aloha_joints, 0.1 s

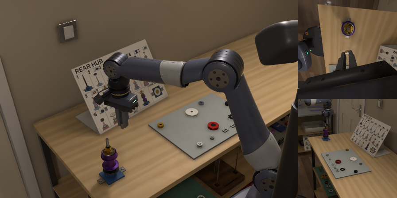R joints -29 34 58 0 87 -84, 513 246 208, 0 -1 -100, 93 38 0, 11. Torso joints 426. Base. Camera -348 741 938, 69 -49 -54, -60 -80 -4
[-0.500, 0.600, 1.019, -0.006, 1.526, -1.460, 0.10, 0.426, 0.000, 0.000, 0.000]

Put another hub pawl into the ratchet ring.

[-0.546, 0.667, 0.900, 0.006, 1.574, -1.549, 0.00, 0.426, 0.000, 0.000, 0.000]
